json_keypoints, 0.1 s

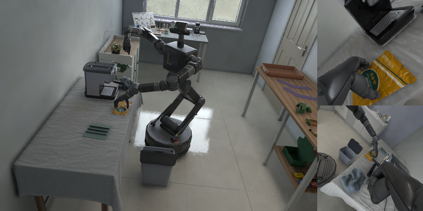R 307 -391 1062, -2 -1 -100, 57 82 -1, 0, tips 21 44 80, 17 48 124, 6 44 74, -10 40 66, -22 39 60. L 628 -18 768, 0 0 -100, -64 77 0, 80, tips 15 1 124, 21 -94 126, 4 -94 125, -13 -95 121, -28 -96 107. Base. Camera 1625 1412 1887, -60 -60 -53, -75 66 10
{"right": {"points": [309.0, -389.9, 1182.5, 301.4, -399.0, 1062.6, 312.8, -382.5, 1062.3], "thumb": [20.9, 43.8, 80.3], "index": [17.2, 47.5, 124.4], "middle": [6.1, 43.8, 74.0], "ring": [-10.1, 39.8, 66.1], "little": [-22.4, 38.6, 59.6]}, "left": {"points": [627.4, -18.5, 888.5, 595.8, 19.9, 768.4, 659.9, -56.7, 768.6], "thumb": [14.8, 0.6, 124.3], "index": [20.7, -94.3, 125.8], "middle": [3.9, -94.2, 125.4], "ring": [-12.6, -94.6, 121.4], "little": [-27.6, -95.6, 106.8]}, "base": [0.0, 0.0, 0.000]}

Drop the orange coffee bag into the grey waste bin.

{"right": {"points": [309.0, -390.1, 1182.4, 301.4, -399.1, 1062.5, 312.9, -382.7, 1062.3], "thumb": [21.2, 43.8, 80.7], "index": [17.0, 47.5, 124.7], "ring": [-10.1, 39.8, 66.0], "little": [-22.2, 38.5, 60.2]}, "left": {"points": [627.5, -18.2, 887.3, 598.6, 17.0, 767.3, 657.3, -52.8, 767.3], "thumb": [14.8, -4.4, 124.3], "index": [20.7, -91.3, 125.8], "middle": [3.9, -89.2, 125.4], "ring": [-12.6, -89.6, 121.4], "little": [-27.6, -91.6, 108.8]}}
